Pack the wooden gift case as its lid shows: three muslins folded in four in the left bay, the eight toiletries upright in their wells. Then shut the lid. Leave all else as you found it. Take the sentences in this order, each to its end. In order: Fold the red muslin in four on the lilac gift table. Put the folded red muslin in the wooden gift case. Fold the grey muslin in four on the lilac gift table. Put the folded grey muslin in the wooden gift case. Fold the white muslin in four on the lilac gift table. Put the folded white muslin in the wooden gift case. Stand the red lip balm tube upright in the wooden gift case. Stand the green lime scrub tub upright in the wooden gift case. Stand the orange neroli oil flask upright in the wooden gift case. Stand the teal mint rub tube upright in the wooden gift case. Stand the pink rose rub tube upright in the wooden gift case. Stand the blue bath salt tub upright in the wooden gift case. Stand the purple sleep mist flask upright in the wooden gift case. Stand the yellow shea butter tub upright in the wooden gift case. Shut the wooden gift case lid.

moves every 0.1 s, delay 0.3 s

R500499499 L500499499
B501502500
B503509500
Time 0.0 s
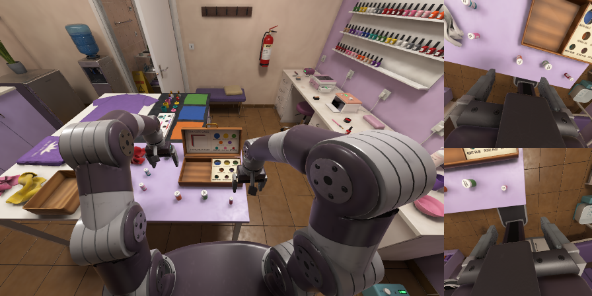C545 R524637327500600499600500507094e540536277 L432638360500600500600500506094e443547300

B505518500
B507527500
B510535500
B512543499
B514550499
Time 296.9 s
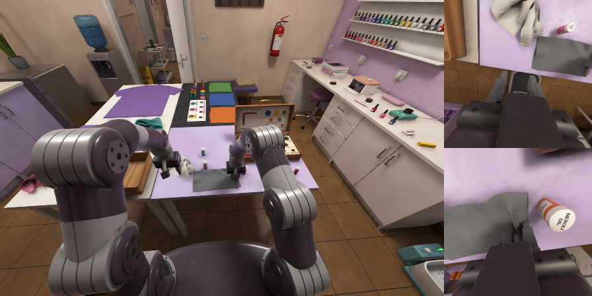C545 R516679368501600500600499507022e528569325 L443640351500599514600499507045e448542288

hold
hold
R500503498500500500495
hold
hold
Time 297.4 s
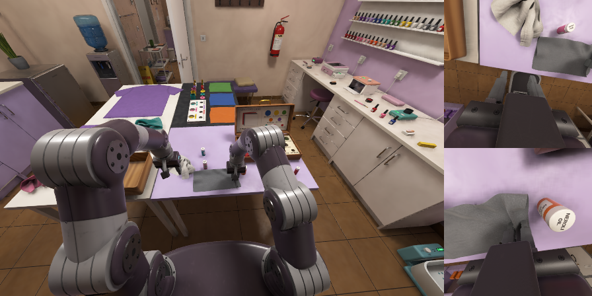C545 R516679368500600500600500507015e528569325 L443640352500599514600499507045e448542288

R500502498
R500502498499500500496
R500503499
R501503499
hold
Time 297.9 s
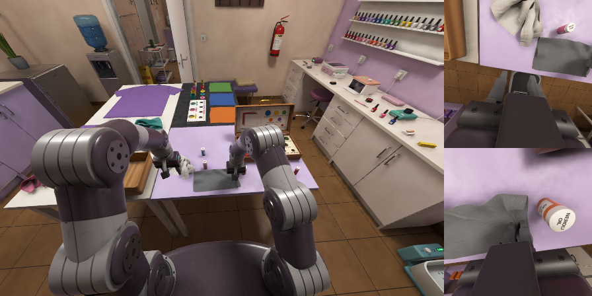C545 R516679368500600500600500507006e528569325 L443640351500599514600499507045e448542287

hold
hold
hold
hold
hold
R501502499
hold
R501503499
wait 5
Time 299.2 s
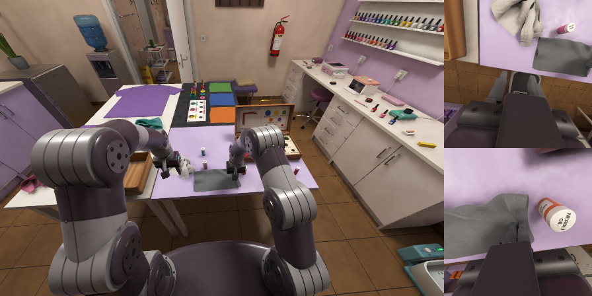C545 R516679368500600500600500507006e528569325 L443640352500599514600499507045e448542288

hold
hold
R501502499
hold
R501503499
hold
hold
hold
hold
hold
hold
hold
R501502499
hold
R501503499
hold
hold
hold
hold
hold
hold
hold
R501502499
hold
R501503499
hold
hold
hold
hold
hold
hold
hold
hold
R501502499
hold
R501503499
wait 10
R501502499
hold
R501502499501500501500
R501501498
R501500498
R500496499
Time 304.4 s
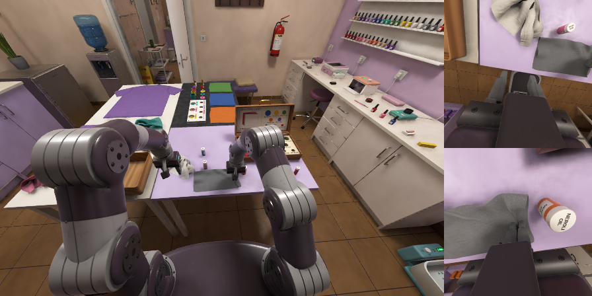C545 R516679368500600500600500507006e528569325 L443640351500599514600499507045e448542288

R498492499500500500495
R496487499
R495483498
R493481498
R493480499
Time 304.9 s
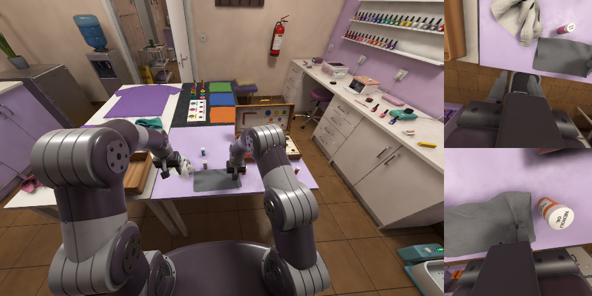C545 R515676367500600501600500507002e528566323 L443640351500599514600499507045e448542287

R495484499
R496489499
hold
R500498500
hold
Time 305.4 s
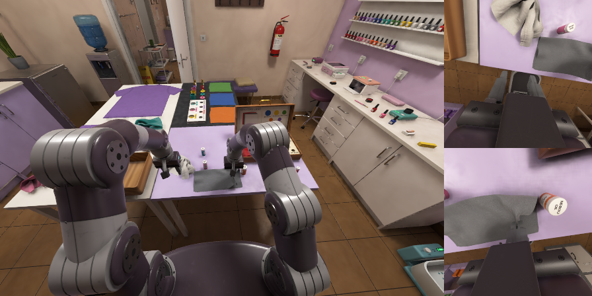C545 R512668367500600501600500507002e527562319 L443640351500599514600499507045e448542287

hold
R502502499
R503506499
R504510499
R505513500
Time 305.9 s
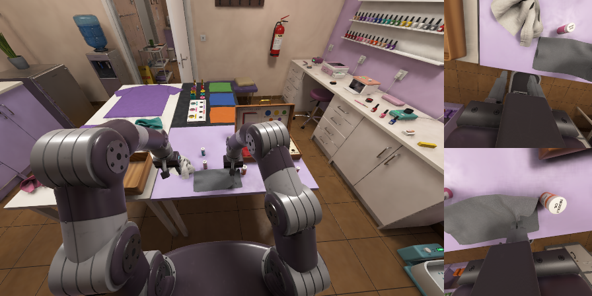C545 R512667367500600500600500507002e527562320 L443640351500599514600499507045e448542287

R506514500
R506514500500500500500
R506512499
R505508499500500500510
R504505499500500500505
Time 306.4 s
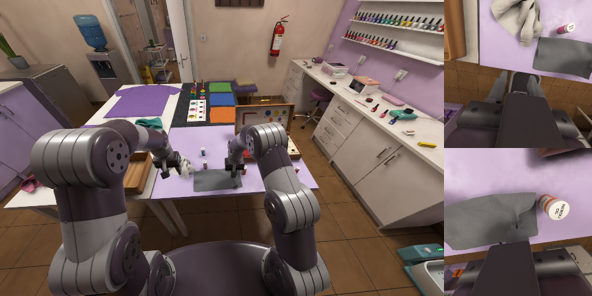C545 R514674367500600500600500507002e528566323 L443640351500599514600499507045e448542287

R503505499500500500506
R502502499
R502501498499500499520
R502499499
R501499499500500500511
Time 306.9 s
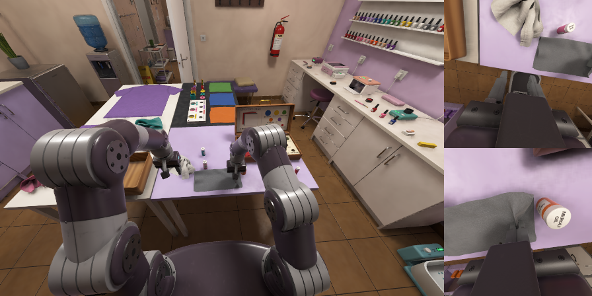C545 R516678368500600500600500507016e529568324 L443640351500599514600499507045e448542287

R501499499
R501499499500500500506
R500497499
R499493500501500500503
R497485500
